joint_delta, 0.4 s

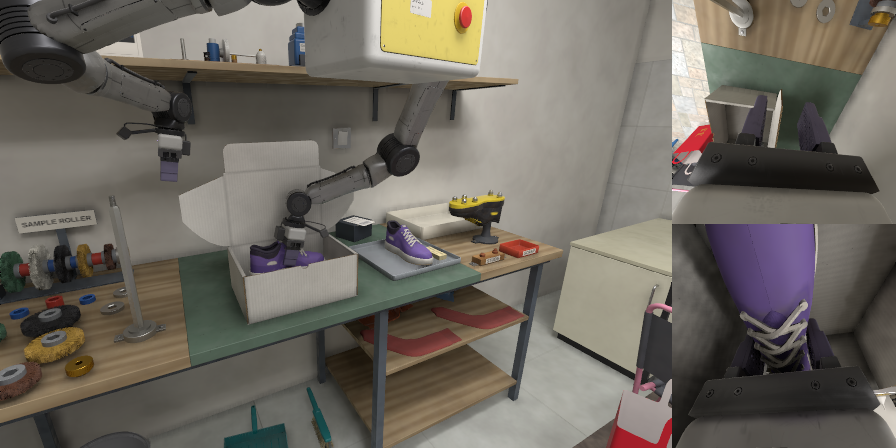R joints 26 7 -76 69 32 -57 -16, 361 59 95, 6 25 -97, -98 20 0, 51. L joints 62 54 -86 103 62 -83 -49, 484 323 359, 4 17 -99, 98 -20 0, 40. Torso joints 649. Base. Camera -480 517 499, 75 -58 -30, -61 -79 -1

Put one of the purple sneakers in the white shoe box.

R493469498406508560466491
